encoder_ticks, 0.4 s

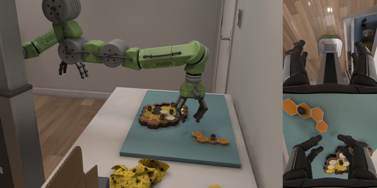R joints 82 14 64 23 135 127 -65, 154 -707 84, 0 2 -100, -48 88 2, 39, tips 18 -28 147, 18 28 147, -18 28 146, -18 -27 146. L joints -30 -30 79 66 116 153 -124, 389 16 97, 0 0 -100, 0 -100 0, 126, tips 18 74 147, 18 -74 147, -18 -74 147, -18 74 147. Torso joints 698. Base. Camera -837 -947 579, 85 38 -37, 41 -91 0
2979,2202,2775,2307,3587,3489,1307,39,18,-28,147,18,28,147,-18,28,146,-18,-27,146,1704,1702,2945,2803,3364,3790,635,126,18,74,147,18,-74,147,-18,-74,147,-18,74,147,698,0,0,2048

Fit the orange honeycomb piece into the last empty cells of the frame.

3021,2504,2491,2188,3686,3315,1047,40,18,-28,146,18,28,146,-18,28,146,-18,-28,147,1706,1700,2946,2803,3364,3790,633,126,18,74,147,18,-74,147,-18,-74,147,-18,74,147,698,0,0,2048
